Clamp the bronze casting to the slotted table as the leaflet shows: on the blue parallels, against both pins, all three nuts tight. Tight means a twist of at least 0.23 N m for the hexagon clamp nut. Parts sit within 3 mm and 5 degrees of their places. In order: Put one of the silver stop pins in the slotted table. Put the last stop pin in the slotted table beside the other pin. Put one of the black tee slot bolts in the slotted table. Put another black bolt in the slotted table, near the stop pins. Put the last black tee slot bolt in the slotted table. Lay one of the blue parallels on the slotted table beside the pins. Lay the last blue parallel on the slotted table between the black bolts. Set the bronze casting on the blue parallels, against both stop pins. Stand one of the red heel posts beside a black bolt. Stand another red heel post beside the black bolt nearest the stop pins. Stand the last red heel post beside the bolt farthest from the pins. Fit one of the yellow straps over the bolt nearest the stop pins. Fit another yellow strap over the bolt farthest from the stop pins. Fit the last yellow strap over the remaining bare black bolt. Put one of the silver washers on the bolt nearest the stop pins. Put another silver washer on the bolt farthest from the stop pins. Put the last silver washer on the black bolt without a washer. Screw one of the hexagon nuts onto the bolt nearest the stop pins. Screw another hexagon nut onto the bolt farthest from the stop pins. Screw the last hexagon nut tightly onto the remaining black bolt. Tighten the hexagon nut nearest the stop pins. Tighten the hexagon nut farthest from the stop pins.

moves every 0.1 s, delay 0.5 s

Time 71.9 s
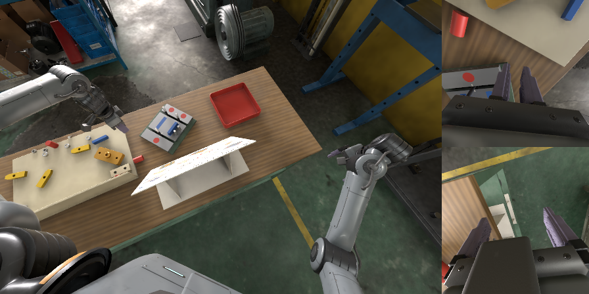C569 R618665291500600500536500407094e578638217 L385672336500600500433500574020e361572276

L470504496500504501500
L484503498
L494501499
L499500500
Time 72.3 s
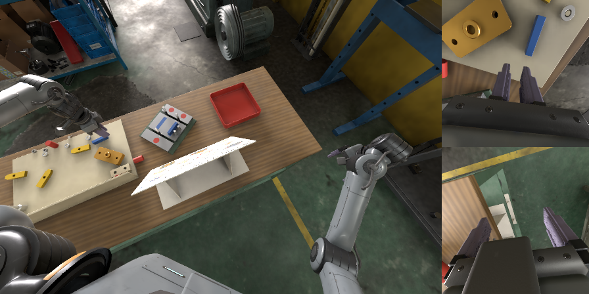C569 R618665291500600500536500407094e578638217 L365676333500600500443500582020e357571269

hold
hold
L500507500500500500506
L500514500
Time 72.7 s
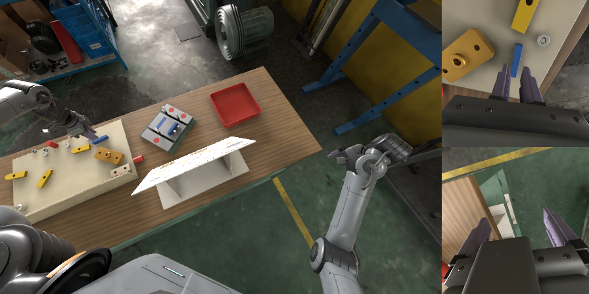C569 R618665291500600500536500407094e578638217 L351678331500600500448500586020e356571267

L501520500
L500522501
L500517500
L500510500
L499505500e502498503
